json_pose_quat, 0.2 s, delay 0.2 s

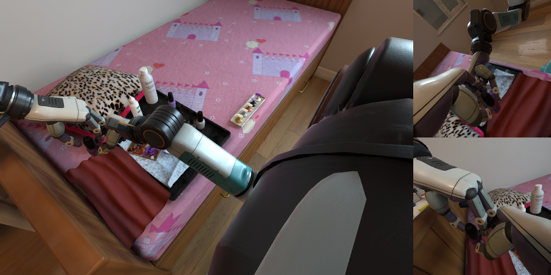R 514 -113 192, 36 72 -59, 88 -47 -3, 3, tips 11 30 123, 17 63 122, 7 33 70, -8 29 64, -17 31 56. L 517 -106 226, 1 0 -100, 40 92 1, 33, tips 15 -23 122, 24 -73 123, 6 -69 122, -8 -30 75, -18 -31 66. Camera 117 -58 614, 36 -47 -81, -79 -61 0
{"right": {"position": [0.514, -0.113, 0.192], "rotation": [0.242, -0.769, -0.454, -0.380], "gripper": 0.003, "thumb": [0.011, 0.030, 0.123], "index": [0.017, 0.063, 0.122], "middle": [0.007, 0.033, 0.070], "ring": [-0.008, 0.029, 0.064], "little": [-0.017, 0.031, 0.056]}, "left": {"position": [0.517, -0.106, 0.226], "rotation": [0.003, 0.202, 0.979, 0.003], "gripper": 0.033, "thumb": [0.015, -0.023, 0.122], "index": [0.024, -0.073, 0.123], "middle": [0.006, -0.069, 0.122], "ring": [-0.008, -0.030, 0.075], "little": [-0.018, -0.031, 0.066]}}

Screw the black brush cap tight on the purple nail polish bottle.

{"right": {"position": [0.514, -0.112, 0.192], "rotation": [0.242, -0.768, -0.454, -0.380], "gripper": 0.000, "thumb": [0.018, 0.060, 0.111], "index": [0.019, 0.039, 0.114], "middle": [0.007, 0.033, 0.069], "ring": [-0.008, 0.029, 0.063], "little": [-0.017, 0.031, 0.057]}, "left": {"gripper": 0.034, "index": [0.024, -0.071, 0.123], "middle": [0.007, -0.074, 0.124], "ring": [-0.009, -0.031, 0.077], "little": [-0.018, -0.032, 0.070]}}
